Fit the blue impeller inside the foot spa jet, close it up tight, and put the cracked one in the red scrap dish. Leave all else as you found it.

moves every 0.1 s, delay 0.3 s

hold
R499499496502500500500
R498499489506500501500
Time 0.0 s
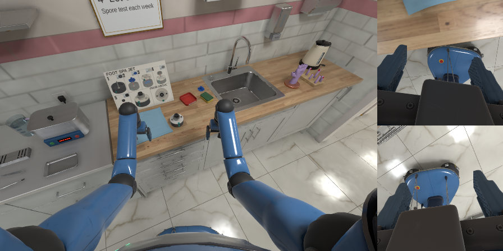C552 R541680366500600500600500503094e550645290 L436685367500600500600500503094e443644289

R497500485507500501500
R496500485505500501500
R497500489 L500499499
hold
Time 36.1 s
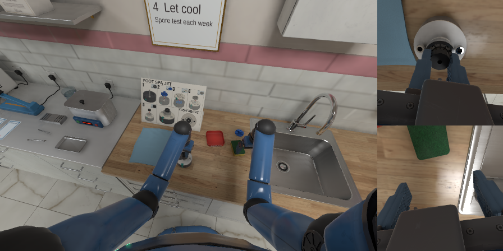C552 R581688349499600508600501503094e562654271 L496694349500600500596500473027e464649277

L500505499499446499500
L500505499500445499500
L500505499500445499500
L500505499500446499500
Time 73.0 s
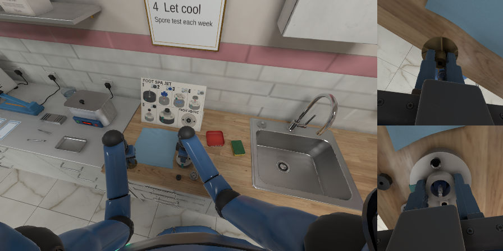C552 R496703348493600501522501598041e537650277 L427690335499600504598500521017e443656259

hold
hold
hold
hold
hold
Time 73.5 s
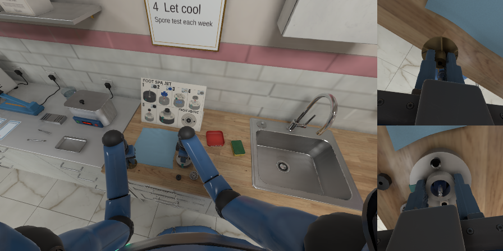C552 R496703348493600501521500598041e537650277 L427690335499600504598500521017e443656259

R500493500
R501481499
R503473495500497500504
R507471487500492499500
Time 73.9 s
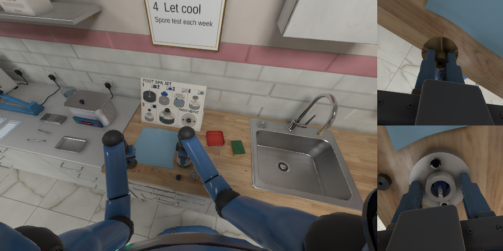C552 R496703348493600501521501598058e537650277 L427690335499600503598500521017e443656259

R514481476500485498500
R521498464500479497500
R524511459500475497500
R522519462500474497500
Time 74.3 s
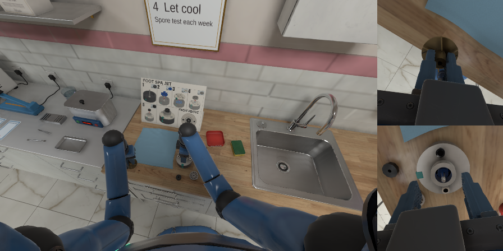C552 R498693345493600501516500599062e538651275 L427690335499600503598500521017e443656258

R516522473500477497500
R508523486500481497500
R503517494500488498500
R501508498500495500500
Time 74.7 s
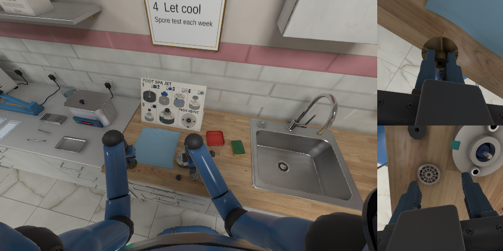C552 R507696329497600500480500598062e545656261 L427690335499600503598500521017e443656259

hold
R500500500500500500500
hold
R501505500
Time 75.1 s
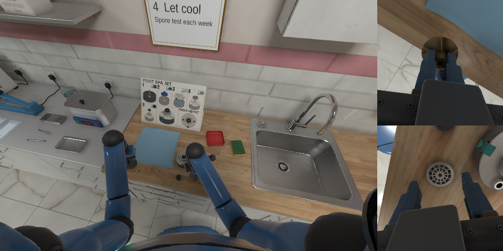C552 R509703325500600500462500592062e548657256 L427690335499600504598500521017e443656258

R501515500
R501521500
R501522500
R501516500
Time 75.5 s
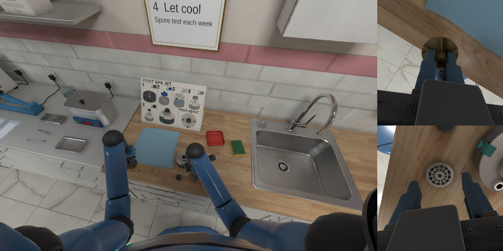C552 R509704325500600500462500592062e547657257 L427690335499600504598500521017e443656259

R500507499
R500501499
hold
R500499500501501500460
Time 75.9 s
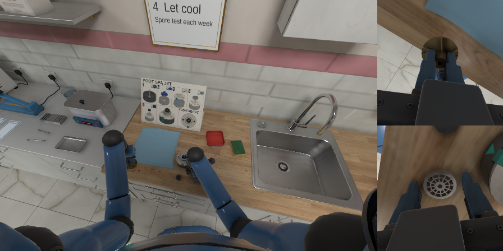C552 R510712325500600499462501592062e548657256 L427690335499600503598500521017e443656258

R500499500500501500460
R500500500500500500460
R500500501500500500460
R500500500500500500490
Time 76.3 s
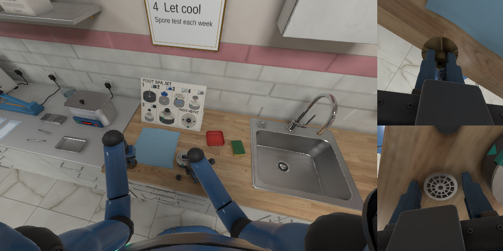C552 R510713325500600500462500593062e548657255 L427690335499600504598500521017e443656259

R500500500500500500490
R500500500500500500490
hold
hold
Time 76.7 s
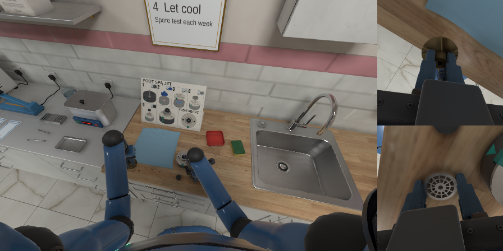C552 R509713325500600500462500593046e548657256 L427690335499600504598500521017e443656259

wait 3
R500489500500499500500
R500476500500498500500
R499463501500497500500
R497456504500496500500
R491458514502495500500
R485465526502495501500
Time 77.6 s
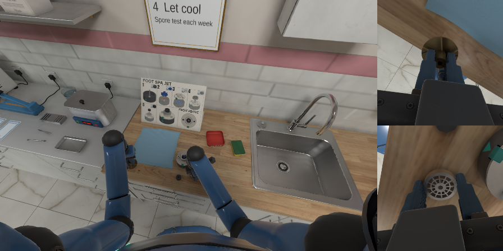C552 R509708325500600500461500592046e548657256 L427690335499600503598500521017e443656259

R479478535500495500500
R476491539498495499500
R479500535498495499500
R484506526500495500500
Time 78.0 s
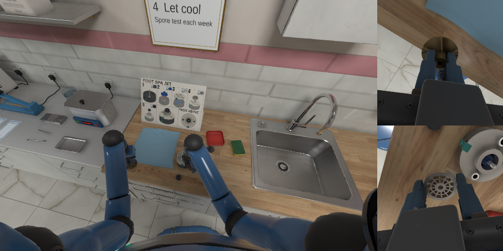C552 R506690332499600502455497589046e543655264 L427690335499600504598500521017e443656259

R491512514501496500500
R497515504
R500511500
hold
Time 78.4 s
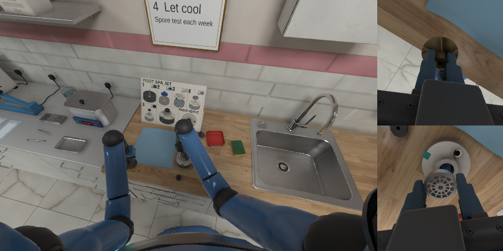C552 R497689346500600499448501585046e535649278 L428690335499600503598500521017e444656258

hold
R500499500500499500500
hold
hold
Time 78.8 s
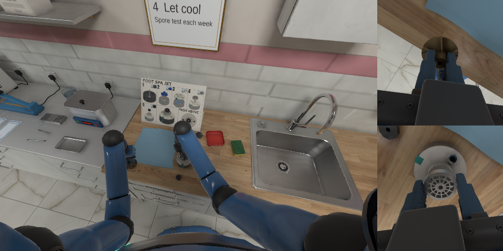C552 R496694348500600500447500585046e534648279 L427690335499600504598500521017e443656259

R501500499500499500500
R501502500500493500500
R500504500500486500500
R500505500500483500500
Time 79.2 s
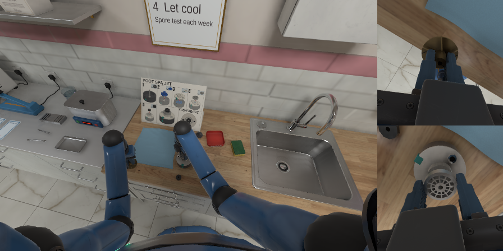C552 R496694348500600500446500584046e535648279 L427690335499600503598500521017e443656258

R500506500500483500500
R500505500500483500500
R500505499500483501500
R500506499500483501500
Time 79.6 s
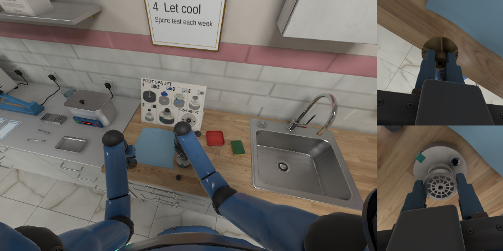C552 R496695348500600500432500573046e535649279 L427690335499600504598500521017e443656259

R500508500500483500500
R500500501500502500500
R500499500
hold
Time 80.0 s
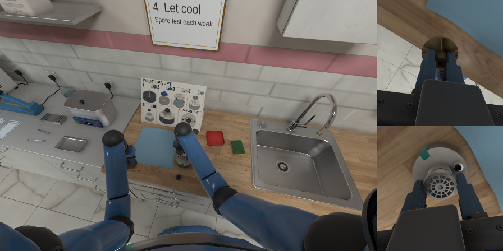C552 R496697348500600500415499553046e535649279 L427690335499600504598500521017e443656259

hold
hold
hold
R500499500500501500500
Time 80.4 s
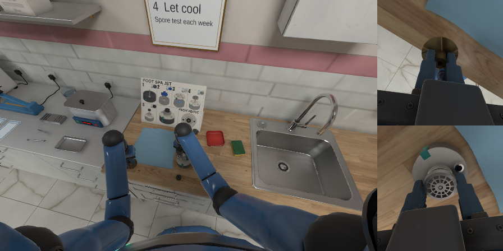C552 R496697347500600500416500554046e535649278 L427690335499600503598500521017e443656258

R500501500499507499500
R500503500499514499500
R500504500500517500500
R500504500500517500500
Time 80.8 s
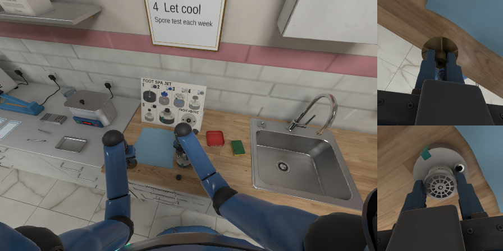C552 R496697348500600500416499555046e535649279 L427690335499600504598500521017e443656259

R501503499500512500500
hold
hold
R500500500500500500515
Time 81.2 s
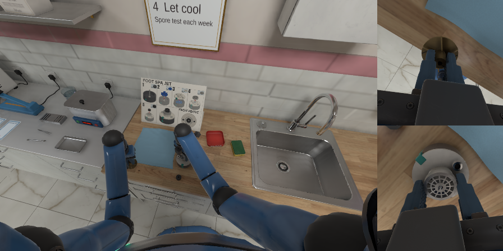C552 R496699348500600499432501573046e535649279 L427690335499600503598500521017e443656258

hold
hold
hold
R500498500
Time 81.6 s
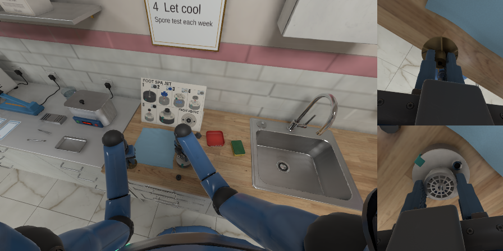C552 R496699348500600500435500576046e535649279 L427690335499600503598500521017e443656259

R500491499
R499481498500500500482
R496480487500493500500
R492485473500484500500
